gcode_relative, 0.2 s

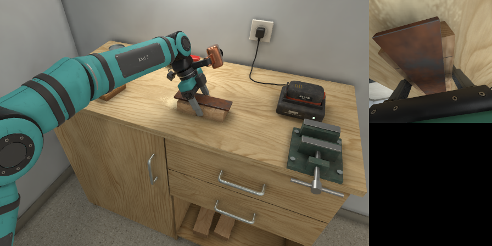R 812 449 23, 33 -33 -88, 71 71 0, 80. Camera 493 -188 573, 27 70 -67, 93 -37 -1

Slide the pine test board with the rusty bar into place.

G91 G1 X-0.3 Y-0.5 Z0.6 A0.0 B0.0 C0.0 S69.8
